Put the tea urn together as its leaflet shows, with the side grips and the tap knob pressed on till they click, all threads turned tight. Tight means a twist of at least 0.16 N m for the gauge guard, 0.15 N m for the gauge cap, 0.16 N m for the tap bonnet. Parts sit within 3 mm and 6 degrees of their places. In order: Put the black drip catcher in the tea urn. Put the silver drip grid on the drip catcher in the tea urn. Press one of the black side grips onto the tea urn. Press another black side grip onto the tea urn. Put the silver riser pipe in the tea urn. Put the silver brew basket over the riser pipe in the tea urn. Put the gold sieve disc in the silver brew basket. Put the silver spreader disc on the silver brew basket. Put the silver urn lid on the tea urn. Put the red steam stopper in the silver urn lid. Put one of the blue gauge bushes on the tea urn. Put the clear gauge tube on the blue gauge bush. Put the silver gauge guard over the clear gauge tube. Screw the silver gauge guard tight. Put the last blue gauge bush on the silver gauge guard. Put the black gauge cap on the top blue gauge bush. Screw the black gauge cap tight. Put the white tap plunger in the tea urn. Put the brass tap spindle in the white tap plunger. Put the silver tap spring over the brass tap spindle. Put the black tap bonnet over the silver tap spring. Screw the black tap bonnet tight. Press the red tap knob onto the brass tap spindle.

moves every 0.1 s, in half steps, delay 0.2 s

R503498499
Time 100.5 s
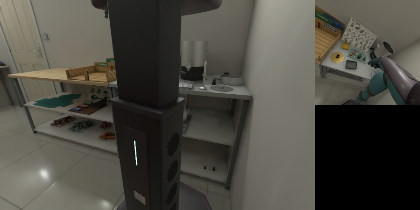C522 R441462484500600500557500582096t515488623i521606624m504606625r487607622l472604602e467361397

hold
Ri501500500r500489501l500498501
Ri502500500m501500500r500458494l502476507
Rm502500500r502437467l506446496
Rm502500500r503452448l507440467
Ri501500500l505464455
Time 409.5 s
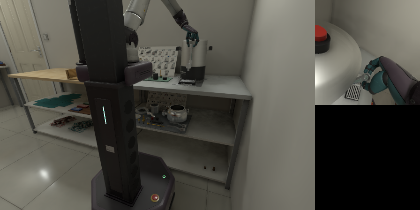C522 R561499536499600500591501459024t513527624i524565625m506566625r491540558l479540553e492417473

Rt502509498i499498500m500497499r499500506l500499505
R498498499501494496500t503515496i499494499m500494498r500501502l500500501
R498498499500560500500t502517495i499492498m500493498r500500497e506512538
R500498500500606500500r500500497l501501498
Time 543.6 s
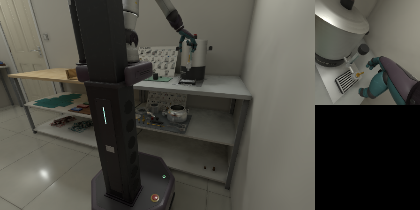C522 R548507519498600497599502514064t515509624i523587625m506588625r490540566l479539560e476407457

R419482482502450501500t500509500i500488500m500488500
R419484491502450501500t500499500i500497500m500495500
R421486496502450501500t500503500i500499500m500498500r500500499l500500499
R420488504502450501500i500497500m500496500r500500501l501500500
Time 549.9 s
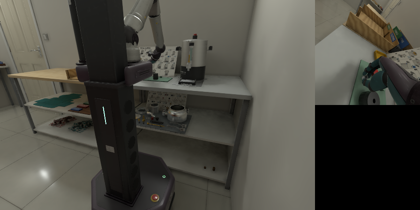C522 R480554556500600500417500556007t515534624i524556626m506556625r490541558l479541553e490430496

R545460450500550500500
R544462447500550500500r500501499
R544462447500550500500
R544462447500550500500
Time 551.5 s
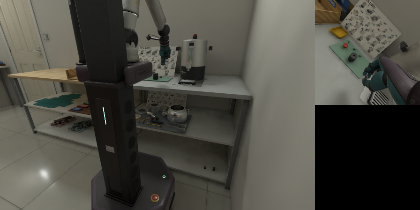C522 R510529528500600500515500599007t515534624i524556626m506556625r490542556l478542551e476407458

R560462481501550498500
R562462486500550500500
R562464486500550500500
R563464488500552500500
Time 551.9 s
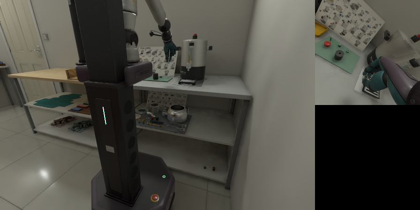C522 R519522524500600500543500590007t515534624i524556626m506556625r490542556l478542551e471406453

R565464491500552500500
R566462493500552500500
R568462494500552500500
R568462492501552498500e454518566
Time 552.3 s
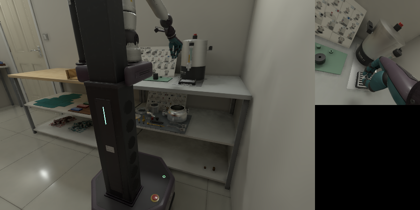C522 R529517522500600500566500575007t515534624i524556626m506556625r490542556l478542551e465406455

R568462492499552497500
R568460494499552497500
R568460494501552498500
R566464493501550498500
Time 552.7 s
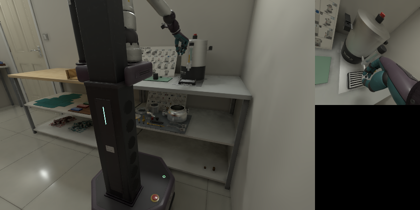C522 R540511521500600500585500552007t515534624i524556626m506556625r490542556l478542551e459408465

R561472494500546500500
R551488494500538500500
R534510495500524500500
R517522495
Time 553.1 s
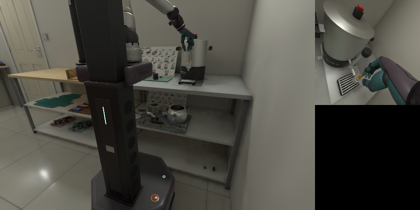C522 R551505521500600500596500526007t515534624i524556626m506556625r490542556l478542551e453414478

hold
R501508496500502500500
R501502498
hold
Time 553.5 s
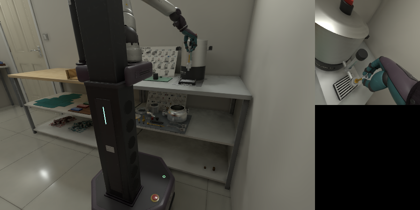C522 R555507521500600500599500516007t515534624i524556626m506556625r490542556l478542551e454417485

hold
hold
hold
R499506497
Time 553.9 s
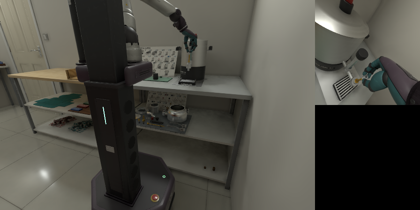C522 R555508521500600500599500516007t515534624i524556626m506556625r490542556l478542551e454417486

R498512499t499508498i499495498m500497499r500501500
R498516499
R500516500
hold
R501506498
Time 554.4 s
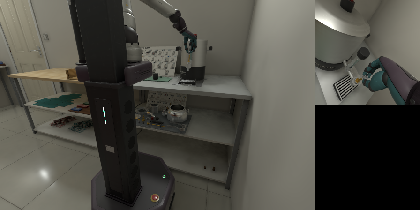C522 R555509521500600500599500516007t514534624i524555625m506556626r490543556l478542551e454418486

hold
hold
hold
R501512498
R501528498
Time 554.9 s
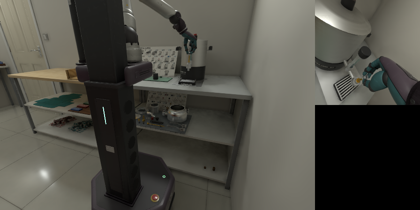C522 R555511521500600500599500516007t514534624i524555625m506556626r490543556l478542551e455418487

R501544496
R499554497t501508497
R499548496
R499538497
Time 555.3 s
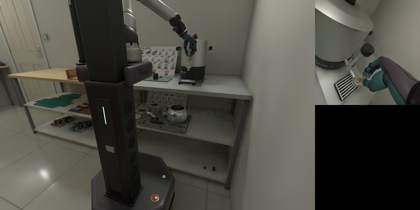C522 R555515521500600500599500516007t514534624i524555625m506556626r490543556l478542551e456419489

hold
R501510498
hold
hold
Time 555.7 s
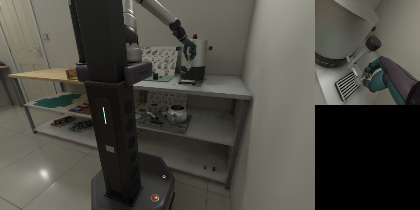C522 R555521521500600500599500516007t514534624i524555625m506556626r490543556l478542551e458421491

hold
Rt502508498m500496498
hold
hold
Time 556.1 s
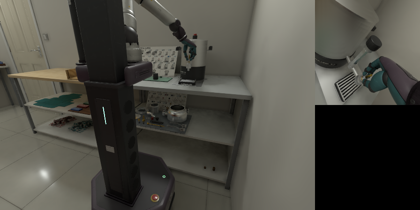C522 R555521521500600500599500516007t514534624i524555625m506556625r490543556l478542551e458421491

Rt501506499i499497499m500498499
Rt500501500i500499500m500499500
Rt500499500i500502500m500502500
Rt500497500i500504500m500504500
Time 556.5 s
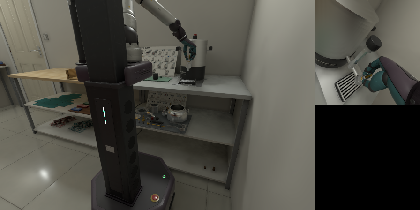C522 R555522521500600500599500516007t515533624i523555625m506556625r490543556l478542551e458421491

Rt500494500i500509500m500510500r500500501l500500501
Rt500492500i500511500m500511500r500499502l500498504
Rt500496500i500508500m500507500r500498506l500499503
Rr500499504l501498505
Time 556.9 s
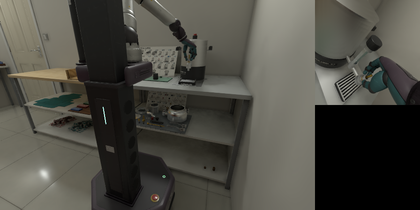C522 R555522521500600500599500516019t515528624i524562625m506563625r490543557l478542552e458421491

R501494498l500500503
R501482498r500500502l500500503
R501466498
R499450497r500500502l501500502
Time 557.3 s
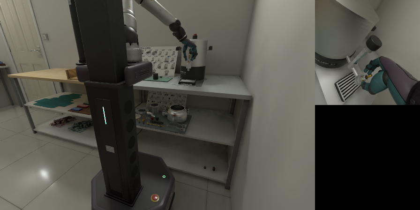C522 R555521521500600500599500516027t515526624i524568625m506567625r490541562l478540557e458421491

R499440497r500500502
R499444497r500500502
R501456498l500499501
R501474498r500499501
